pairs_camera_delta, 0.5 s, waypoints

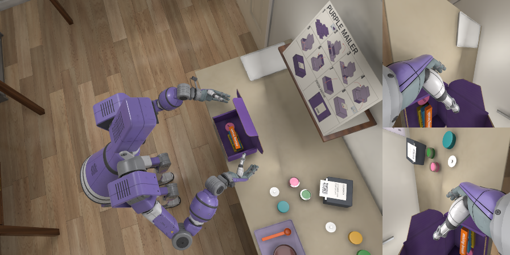R 280 163 1478, 53 -81 24, 60 56 57, 96, tips 15 -12 123, 22 106 124, 3 106 125, -13 107 122. L 177 -151 1608, 91 34 -25, -34 22 -92, 96, tips 15 12 123, 21 -105 124, 4 -106 125, -13 -106 122. Base. Camera 1599, -15 -34 -93

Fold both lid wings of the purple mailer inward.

R: position x=+40 y=-10 z=+7 rotation rx=+20.9 ry=-30.3 rz=+10.6 thumb thumb_x=+0 thumb_y=+0 thumb_z=+0 index index_x=+0 index_y=-1 index_z=+0 middle middle_x=+0 middle_y=+0 middle_z=+0 ring ring_x=+0 ring_y=+0 ring_z=+0 | L: position x=+38 y=-12 z=+8 rotation rx=-36.5 ry=-14.1 rz=+7.4 thumb thumb_x=+0 thumb_y=+0 thumb_z=+0 index index_x=+0 index_y=-1 index_z=+0 middle middle_x=+0 middle_y=+0 middle_z=+0 ring ring_x=+0 ring_y=-1 ring_z=+0 | base forward=+0 left=+0 turn_left=+0.0
